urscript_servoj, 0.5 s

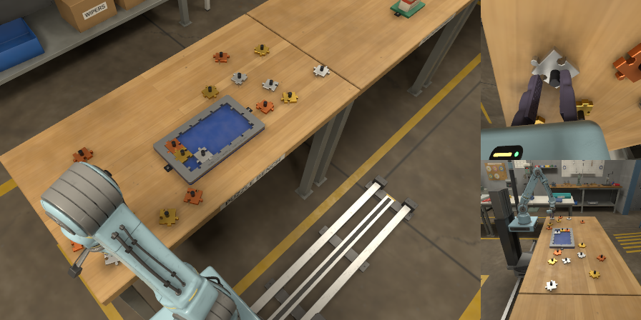R joints -17 25 -3 136 -2 23 64, 396 84 32, -1 0 -100, 86 51 -1, 26. Torso joints 503. Base. Camera -115 69 1060, 39 -38 -84, -69 -72 1
servoj([-0.2961, 0.4301, -0.0599, 2.3750, -0.0360, 0.3980, 1.1164])
rq_move(162)
set_torso([0.503])
set_base([0.000, 0.000, 0.0000])

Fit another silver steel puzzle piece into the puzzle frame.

servoj([-0.2926, 0.4360, -0.0579, 2.3831, -0.0295, 0.3804, 1.1179])
rq_move(254)
